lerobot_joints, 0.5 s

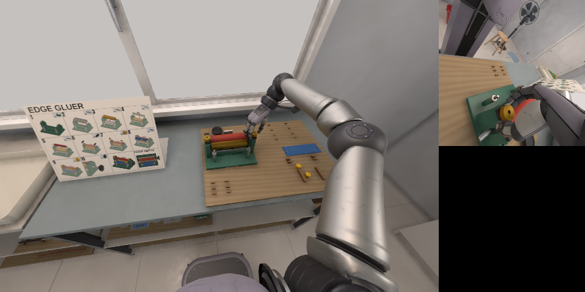R joints 113 40 56 55 -30 -94 -104, 535 -217 917, 0 0 -100, -38 92 0, 37, tips 13 15 104, 21 64 105, 6 65 106, -9 34 52. Torso joints 660. Base. Head -8 49. Camera 129 -13 1330, 65 -10 -75, -15 -99 0
{"j1.pos": 112.5, "j2.pos": 39.7, "j3.pos": 56.5, "j4.pos": 54.6, "j5.pos": -29.6, "j6.pos": -94.4, "j7.pos": -103.7, "grip.pos": 46, "thumb_x.pos": 13.4, "thumb_y.pos": 15.1, "thumb_z.pos": 103.7, "index_x.pos": 20.8, "index_y.pos": 64.1, "index_z.pos": 104.8, "middle_x.pos": 5.6, "middle_y.pos": 65.1, "middle_z.pos": 105.8, "ring_x.pos": -8.8, "ring_y.pos": 34.0, "ring_z.pos": 51.8, "t1.pos": 660.0, "forward.pos": 0.0, "left.pos": 0.0, "turn_left.pos": 0.0, "pan.pos": -8.5, "tilt.pos": 48.6}

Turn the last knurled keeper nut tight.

{"j1.pos": 109.8, "j2.pos": 34.1, "j3.pos": 57.1, "j4.pos": 46.6, "j5.pos": -30.9, "j6.pos": -103.9, "j7.pos": -116.0, "grip.pos": 0, "thumb_x.pos": 15.6, "thumb_y.pos": 46.5, "thumb_z.pos": 95.0, "index_x.pos": 18.8, "index_y.pos": 48.9, "index_z.pos": 102.5, "middle_x.pos": 4.3, "middle_y.pos": 46.0, "middle_z.pos": 100.1, "ring_x.pos": -8.8, "ring_y.pos": 33.8, "ring_z.pos": 53.1, "t1.pos": 660.0, "forward.pos": 0.0, "left.pos": 0.0, "turn_left.pos": 0.0, "pan.pos": -8.5, "tilt.pos": 48.6}
